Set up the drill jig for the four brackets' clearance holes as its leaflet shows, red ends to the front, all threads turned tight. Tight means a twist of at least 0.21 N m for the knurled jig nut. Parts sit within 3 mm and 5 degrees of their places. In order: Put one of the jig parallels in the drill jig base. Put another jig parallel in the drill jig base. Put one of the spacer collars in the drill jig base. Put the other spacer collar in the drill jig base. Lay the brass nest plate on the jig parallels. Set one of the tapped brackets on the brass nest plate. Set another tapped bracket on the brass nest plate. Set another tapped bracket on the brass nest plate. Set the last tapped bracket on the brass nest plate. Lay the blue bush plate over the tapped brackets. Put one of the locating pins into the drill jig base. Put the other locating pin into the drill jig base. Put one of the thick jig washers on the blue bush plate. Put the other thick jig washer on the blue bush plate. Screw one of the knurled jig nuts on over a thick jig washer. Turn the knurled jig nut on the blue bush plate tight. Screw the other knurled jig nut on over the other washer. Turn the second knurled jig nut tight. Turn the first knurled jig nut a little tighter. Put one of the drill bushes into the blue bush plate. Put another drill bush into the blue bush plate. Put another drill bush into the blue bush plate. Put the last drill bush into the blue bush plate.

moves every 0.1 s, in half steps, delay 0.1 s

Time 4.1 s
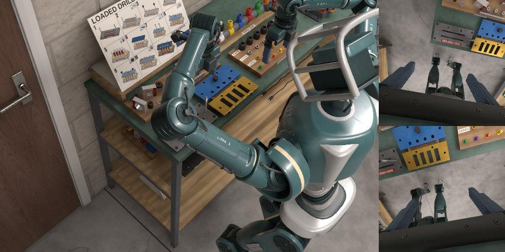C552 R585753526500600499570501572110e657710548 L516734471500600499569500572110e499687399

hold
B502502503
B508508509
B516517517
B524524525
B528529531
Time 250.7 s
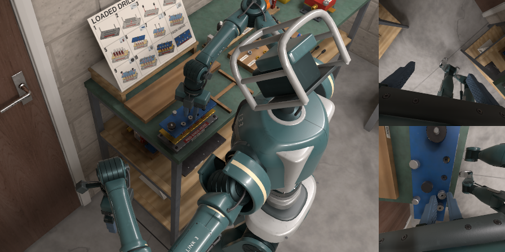C552 R513793486497600495592500461016e562721544 L462777385500600500519500598110e491736318

hold
hold
hold
R500502500
R500510500
R500518498
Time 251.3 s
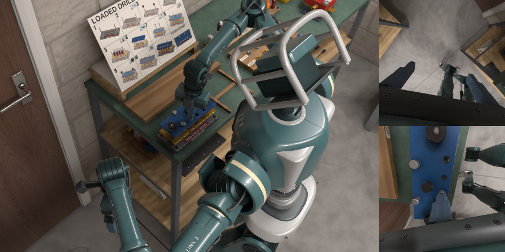C552 R513794486497600495592500461000e562721544 L462777385500600500519500598110e491736318

R500514498
hold
hold
hold
R500510500
R500514500
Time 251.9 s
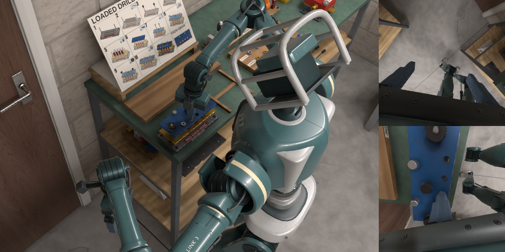C552 R513795486497600495592501461000e562722544 L462777385500600500519500598110e491736318

R500520500
R500522500
R500526500
R500530498
R500536498
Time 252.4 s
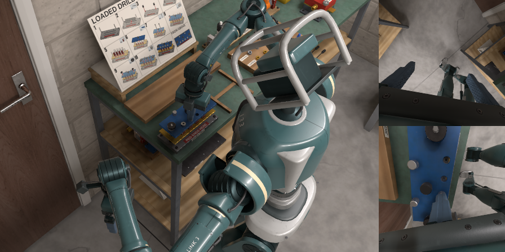C552 R513795486497600495592501461000e562722544 L462777385500600500519500598110e491736318

R500540500
R498502502500500500500
R500502502498500498500
hold
R502502498
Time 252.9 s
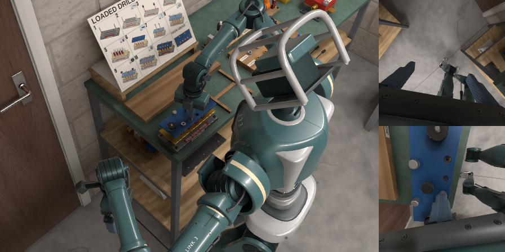C552 R512795486498600495592500461000e562722544 L462778386500600500519500598110e491736318

hold
hold
R504484500
R505464507498500500500
R504456537
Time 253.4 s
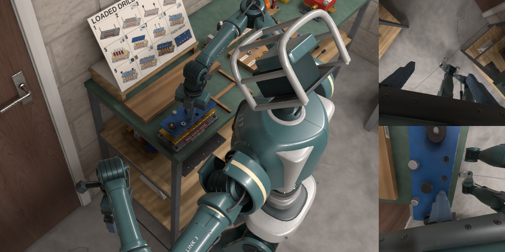C552 R513793486498600495592500461000e562722544 L462777386500600500519500598110e491736318

R507462567500500500530
R511476590
R512492596502500498500
R514498598e562504518
R514500598e559502514
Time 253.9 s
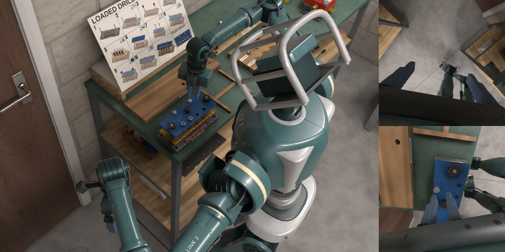C552 R515786507498600495592500461022e577720550 L462777386500600500519500598110e491736318

R512500598502500498500
R512500600
R512504598
R512506598
R512512596502500498500
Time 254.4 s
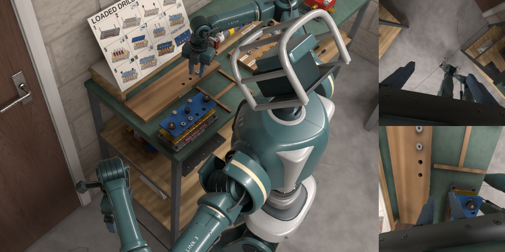C552 R518787534498600496592500461030e591722553 L462777385500600500519500598110e491736318

R513520594
R511536588
R510550581502500500500e500516502
R508562561e494516501
R504564539
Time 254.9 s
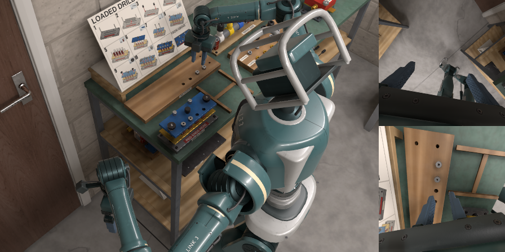C552 R521796558499600497592499461030e595726554 L462777386500600500519500598110e491736318

R500552518502502498500
R499536506
R500518500502500500500
hold
hold
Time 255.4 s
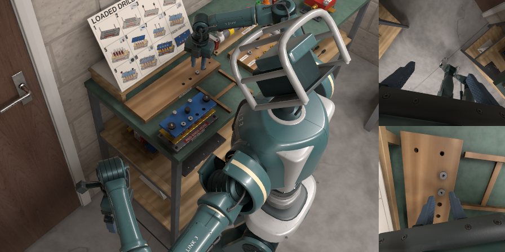C552 R521807562500600498592499460030e593730554 L462777386500600500519500598110e491736318

hold
R500510500
R498524498
R498534498
R498538498500502500500
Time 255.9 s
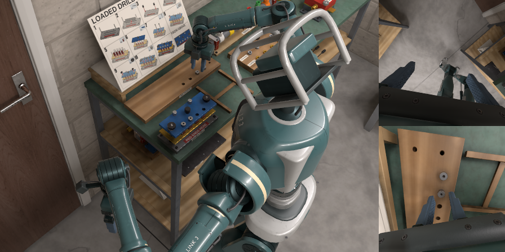C552 R521810562500600499592499460030e592731554 L462777385500600500519500598110e491736318

R500530500
R500518500
R500508500
hold
hold
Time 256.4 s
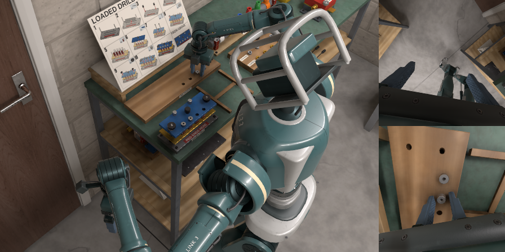C552 R521816562500600499591500459030e591734554 L462777385500600500519500598110e491736318

R500500500500500500479
hold
hold
hold
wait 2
R500486500
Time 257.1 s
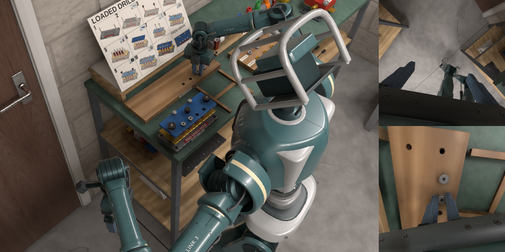C552 R521816562500600499591500459016e591734554 L462777386500600500519500598110e491736318

R500472500
R500454498
R501442494
R499436488
R500436482500502500500
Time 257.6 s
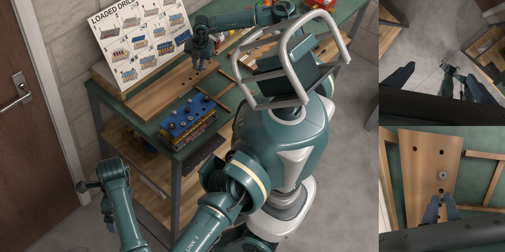C552 R521806561500600499591500460016e593731554 L462777386500600500519500598110e491736318

R499440472500508500500e506472499
R500446464500514500500
R499452456500518500500
R497460447498518500500
R498470441498518500500
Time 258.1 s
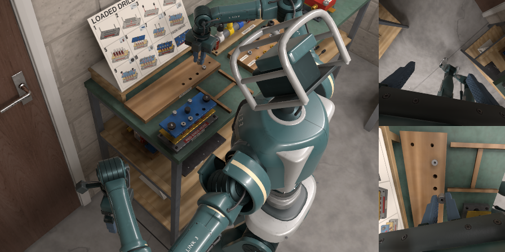C552 R521791553499600499587500451016e596724554 L462777385500600500519500598110e491736318

R498476438500518500500
R497484435500518500500
R497490433498516500500
R497496433498516500500
R497498433500518500500e476486496
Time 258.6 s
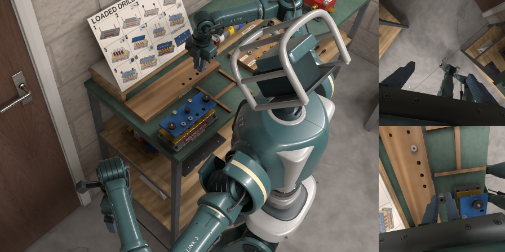C552 R520785535499600498578500437016e594722553 L462777385500600500519500598110e491736318

R497500431500518500500
R497500433498518500500
R497502433498518500500
R497504433498518500500
R497504433500518500500
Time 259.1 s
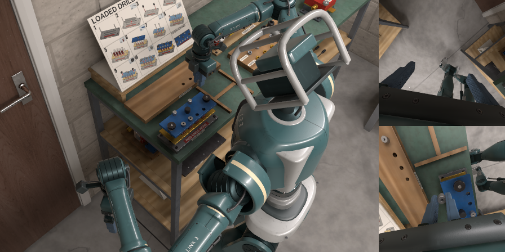C552 R520784517499600498566499425016e587719552 L462777386500600500519500598110e491736318

R497506433500518500500
R497512435498518500500
R496518437498516500500e455498487
R498526445500516500500e455498485
R498532460500514500500
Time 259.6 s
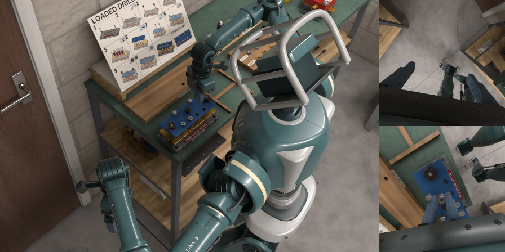C552 R520787499499600497553498415016e575718549 L462777386500600500519500598110e491736318

R500530476498510500500
R499522490498506500500
R500512498500504500500
hold
hold
